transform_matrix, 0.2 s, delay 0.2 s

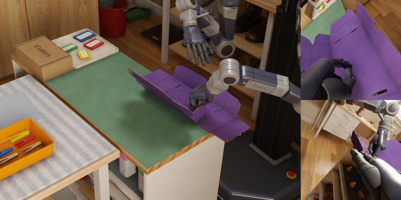R 313 -123 882, 8 20 -98, 36 91 21, 29, tips 55 104 74, 27 144 97, 4 153 102, -18 145 98, -40 123 85. L 495 134 858, -3 10 -99, -26 96 10, 0, tips 33 -78 95, 29 -110 122, 6 -40 64, -10 -37 59, -22 -37 54. Base. Camera 1479 1178 1954, -47 -65 -59, -82 57 1
right matrix: -0.928 0.364 0.075 0.313 0.372 0.907 0.198 -0.123 0.004 0.212 -0.977 0.882; gripper: 0.029; thumb: 0.055 0.104 0.074; index: 0.027 0.144 0.097; middle: 0.004 0.153 0.102; ring: -0.018 0.145 0.098; little: -0.040 0.123 0.085
left matrix: -0.965 -0.261 -0.030 0.495 -0.263 0.960 0.098 0.134 0.003 0.102 -0.995 0.858; gripper: 0.000; thumb: 0.033 -0.078 0.095; index: 0.029 -0.110 0.122; middle: 0.006 -0.040 0.064; ring: -0.010 -0.037 0.059; little: -0.022 -0.037 0.054
base: 0.000 0.000 0.000

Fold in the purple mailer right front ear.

right matrix: -0.941 0.329 0.078 0.320 0.339 0.915 0.217 -0.150 0.000 0.231 -0.973 0.870; gripper: 0.030; thumb: 0.056 0.104 0.075; middle: 0.004 0.154 0.102; ring: -0.017 0.144 0.098
left matrix: -0.964 -0.262 -0.047 0.493 -0.266 0.949 0.169 0.139 0.001 0.176 -0.984 0.843; thumb: 0.033 -0.078 0.094; index: 0.026 -0.092 0.126; little: -0.022 -0.036 0.055
